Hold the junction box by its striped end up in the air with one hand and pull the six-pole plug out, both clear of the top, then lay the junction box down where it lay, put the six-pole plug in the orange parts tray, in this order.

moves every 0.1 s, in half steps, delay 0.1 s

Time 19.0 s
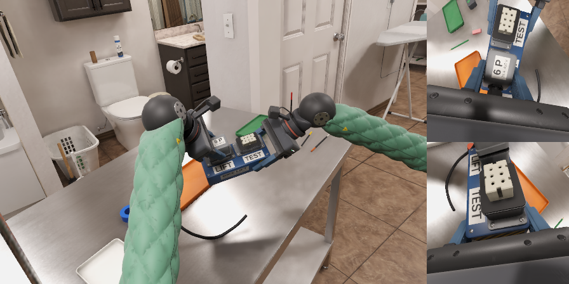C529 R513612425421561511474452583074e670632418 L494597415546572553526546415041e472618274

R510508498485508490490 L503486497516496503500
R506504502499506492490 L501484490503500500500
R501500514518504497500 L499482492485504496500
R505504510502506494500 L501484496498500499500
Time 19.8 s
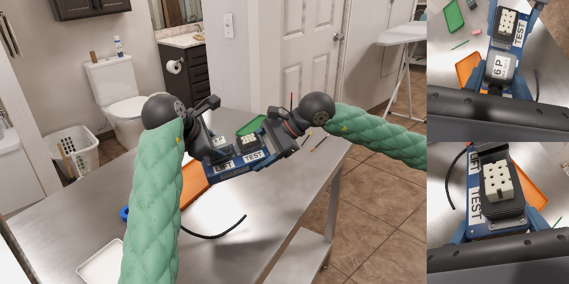C529 R513612426423563512473451583075e670632419 L494596414546571553527546415041e472618273

R508510496482508490500 L501486496519496505500
R505508497491508492500e475500495 L501484490512498502500
R502498504507504498500e483496499 L499486492494502498500
R503492505509498502500 L501494498491502498500
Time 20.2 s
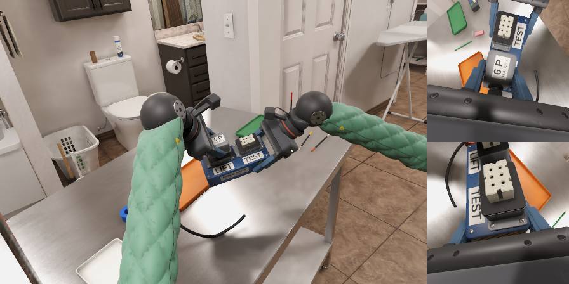C529 R513614426427567512474455586075e668631419 L493594413545570556527549417041e472618272

L504496501
hold
R503492497 L504496498
hold
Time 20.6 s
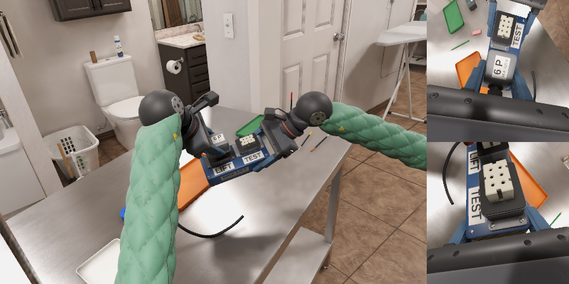C529 R513614427427567513473453584075e668631419 L493594414546571554527547416041e471616274

R503494497 L503494497
R503500500496500505500 L501482490
R503506500492500504500 L499470483
R503514497486500504500 L494462474
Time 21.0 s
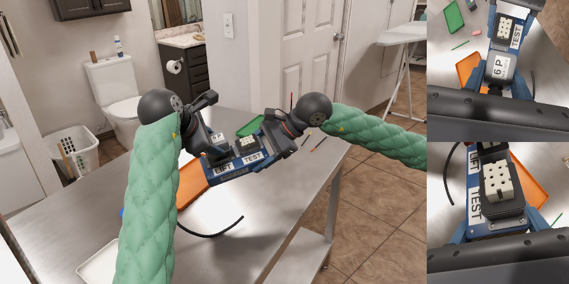C529 R513615427426566512473455585075e668631419 L493593412546571554527547416041e471616273

R501520496482498506500 L486460467
R503530497478498508500 L479466466
R501536498472498508500 L475476468
R501544496468498507500e498528472 L478482473e496496492
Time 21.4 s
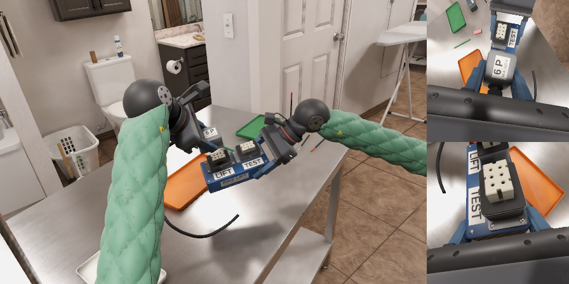C529 R513622426424565501473467591075e670634416 L489586405546571554527547416041e467612269

R500544497467498509500e496528471 L483486480
R503542497467498509500e498524472 L489492485
R503538497469498508500e494520474 L493492489
R503542497479498506500e492520475 L498492493
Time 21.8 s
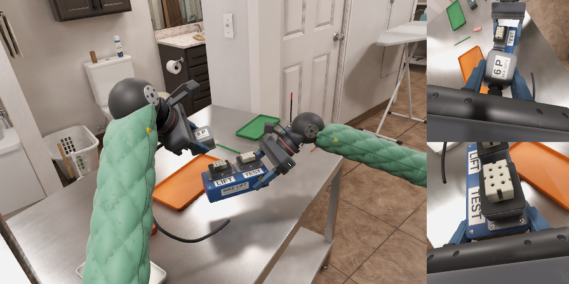C529 R512632425422560484472490595075e672640410 L485584401546571554527547416041e466611265

R503550497486500504500e492518478
R503546497492500504500e493516481
R503536500495500503500e492512485
R504524498495500503500e491508489
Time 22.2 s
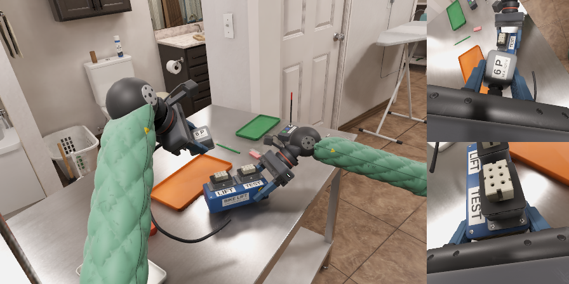C529 R512643425421557477471498596075e673644405 L484584401546571554527547416041e466611264

R504518498498500499523e491504492
R503506500
hold
R503498500499500502500
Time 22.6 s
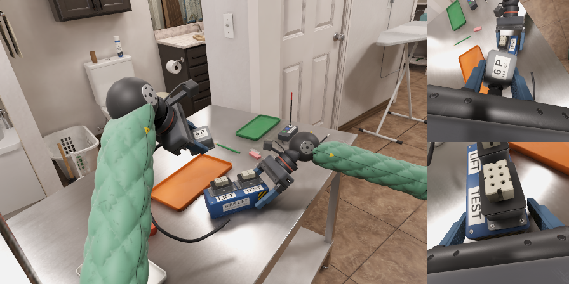C529 R512647425422558477471500596098e673645404 L484584401546571554527547416041e466611264

hold
hold
hold
hold
R503480500 L503500515496504502500
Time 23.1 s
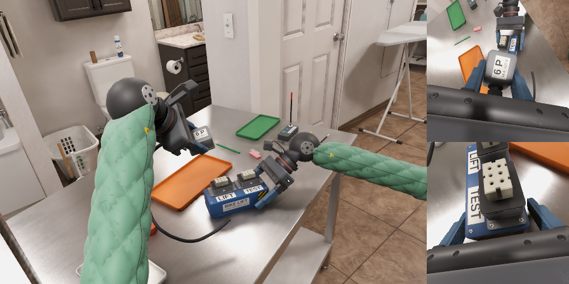C529 R512647425422558476471500596098e673646403 L484584401546571554527547416041e466611264

R506462500 L501504533492508504500
R507446501 L500506550488510505500
R507436501 L498508561486512507500
R507422501 L499510572484516507500
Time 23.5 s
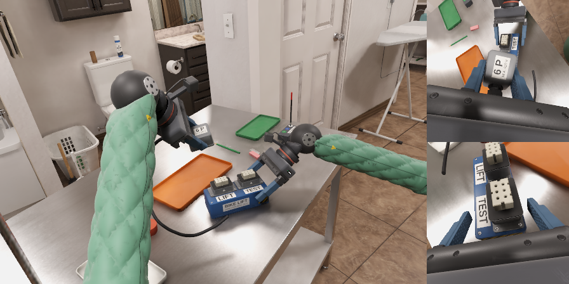C529 R513638425422558477471500596098e673644406 L484586410547575546520541411041e466608274

R512410502 L497512581481518507500
R522408505503502500500e491476526 L496512588481518507500e519460626
R536412510506506500500e502478525 L498512592479520509500e515440625
R559432521510512498500e530482523 L499514591479520509500e509416617
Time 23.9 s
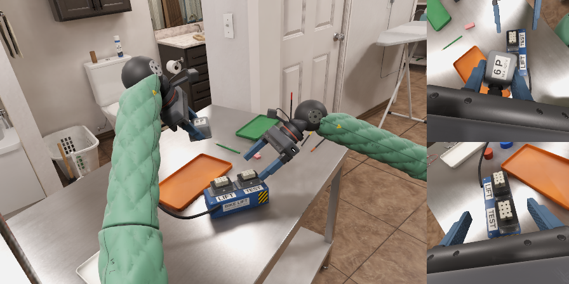C529 R516620426421558478473499596098e672639412 L483590428549583527505528404041e467600297

R576450528514518496500 L495512590479520509500e510398613
R577470526515520494500 L495516587479520509500e521394615
R569476524514518496500 L491522582480520512500e540404623
R554480520513514498500 L493534573480520512500e556416623
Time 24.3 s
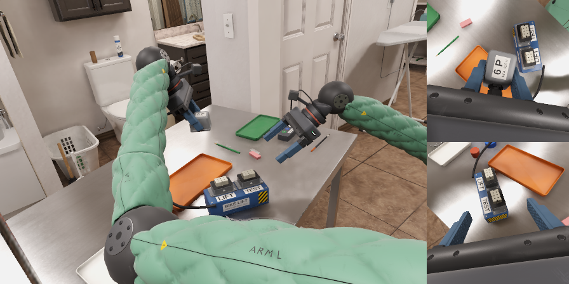C529 R531611432422562495486489598098e683635416 L482595448547588505488512401041e470580320

R542484515510510498500 L494548563481518510500e567430619
R525490508 L493564552489510507500e568464596
L496580539497504503500
L498594521
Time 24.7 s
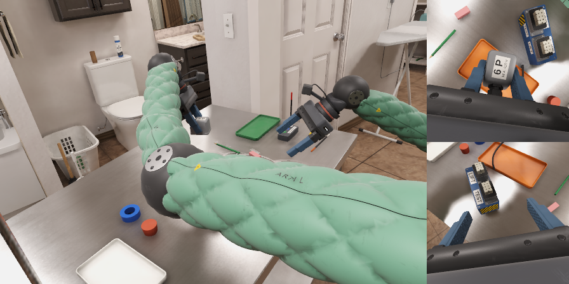C529 R539609435422563503491484598098e691634417 L480607462542590490477499403041e480567341

R497496495 L499596507
L498594499
L503588497
R501498498 L504578495
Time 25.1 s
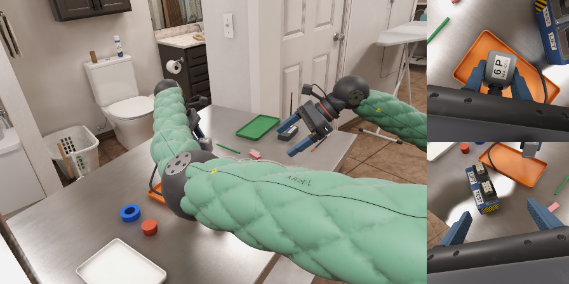C529 R539609435422563503491484598098e691634417 L480628465541590490477500403041e486573346

L501566496
L501552496
L501538496
L502526494
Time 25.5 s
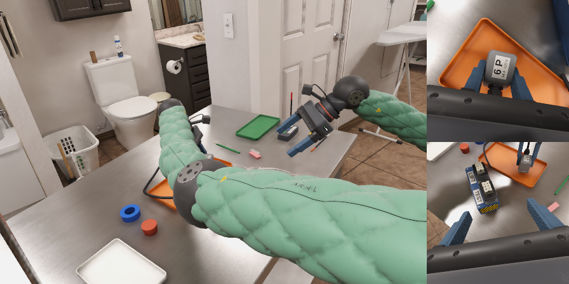C529 R539609435422563503491484598098e691634417 L480643465541591490477500403041e490579347

L502518494
hold
hold
hold
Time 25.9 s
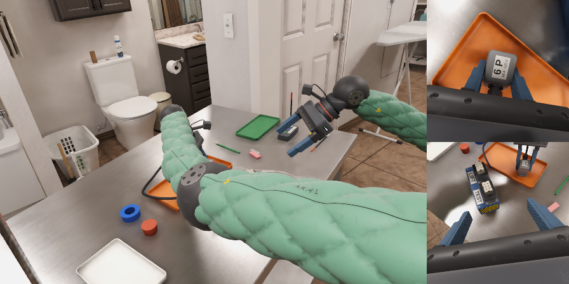C529 R539609435422563503491484598098e691634417 L480647464541591490477500403041e491581347

L501496496
hold
R498496496
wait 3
L503496497501500498540
L503496497501500498540
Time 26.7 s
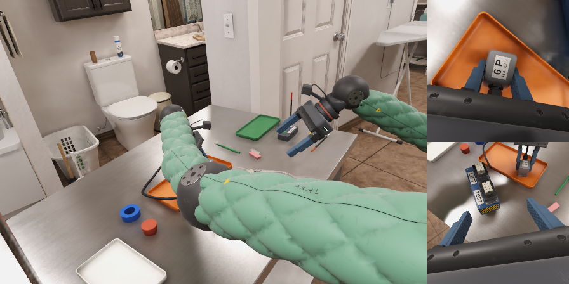C529 R539609435422563503491484598098e691634417 L480647464541591490477500403041e491581347

L501496496500500500540
L501496496500500500522
hold
hold
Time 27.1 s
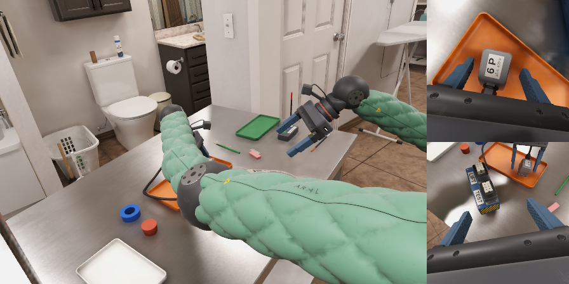C529 R539609435422563503491484598098e691634417 L480647464541590490477500403085e491581348

L500486497
R501498496 L497470497
L494450498
L491434498
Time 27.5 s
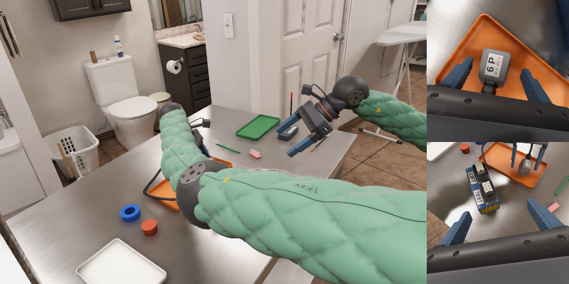C529 R539609435422563503491484598098e691634417 L479644465541590490477500403085e491579347

L490418497
L492408491
L500414479504498501500
L509430468515494504500
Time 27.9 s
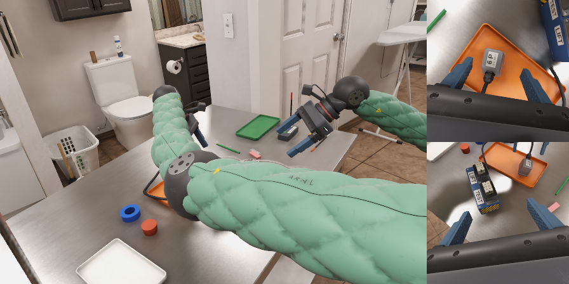C529 R539609435422563503491484598098e691634416 L477628464541591490477500403085e486573346

L516448459520490507500e450526429
L523452451522490508500
L530452446525490508500
L527456449522490508500
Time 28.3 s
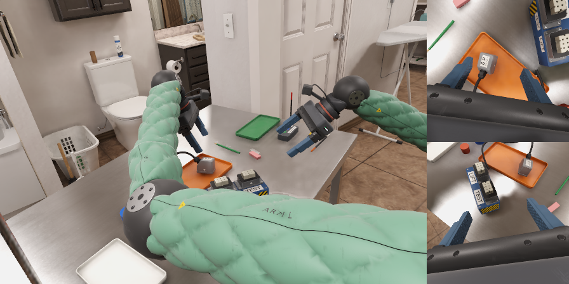C529 R539609435422563503491484598098e691634416 L480615456536593505482512402085e473576327

L522466458516492506500
R502498501 L516478474512496502500
L509490489
L504496498
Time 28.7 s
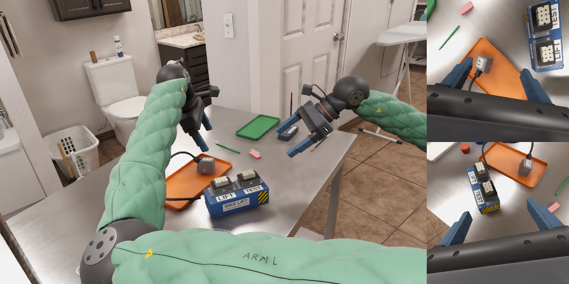C529 R539609435422563503491484598098e691634416 L485608448531593519487524404085e464579312

hold
hold
R503496497
hold
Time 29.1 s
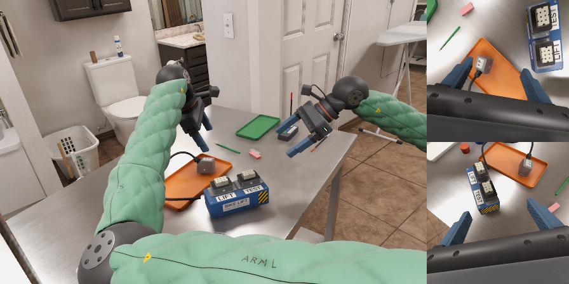C529 R538609435422563503491484598098e691634416 L485608447532593520487525404085e464579311

L501496498
hold
hold
hold
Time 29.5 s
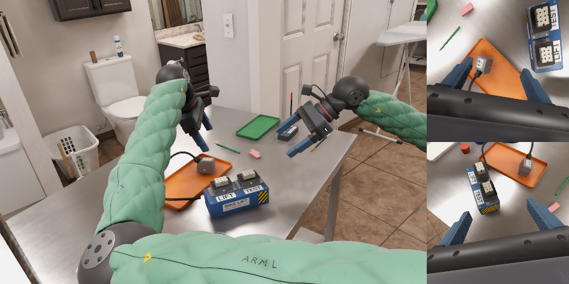C529 R539609435422563503491484598098e691634416 L485608447532593520487525404085e464579312

hold
hold
hold
hold
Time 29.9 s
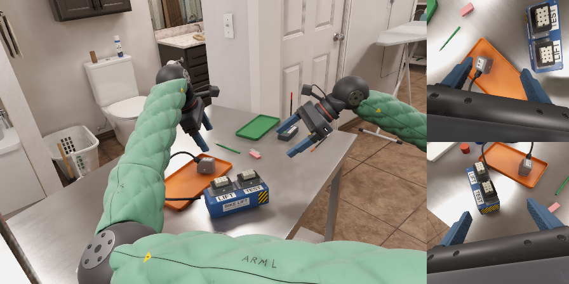C529 R539609435422563503491484598098e691634416 L485608448532593520487525404085e464579312

hold
hold
R501496498
done
